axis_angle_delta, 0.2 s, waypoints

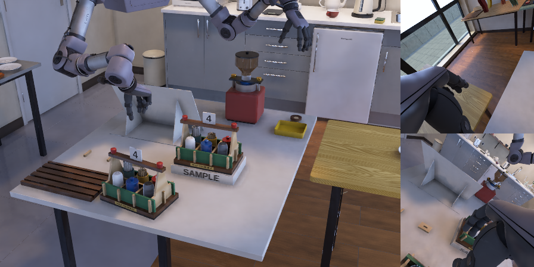R 363 -332 319, -2 1 -100, -31 95 2, 49, tips 15 15 124, 23 79 125, 5 79 125, -11 40 66, -27 38 60. L 573 328 477, -9 -16 -98, -98 16 7, 96, tips 15 12 123, 26 -105 124, 5 -106 125, -16 -106 122, -40 -102 103. Base. Camera 1552 -1240 966, -62 65 -44, 72 69 -1

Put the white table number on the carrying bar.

right position: -0.4 0.4 0.6; rotation: 0.85 0.51 -0.15 0.7; gripper: 5.0; thumb: 0.0 0.0 0.0; index: 0.0 0.0 0.0; middle: 0.0 0.0 0.0; ring: 0.0 0.0 0.0; little: 0.0 0.0 0.0
left position: 0.0 0.0 0.0; rotation: 0.86 -0.51 0.07 0.1
base: 0.0 0.0 0.0
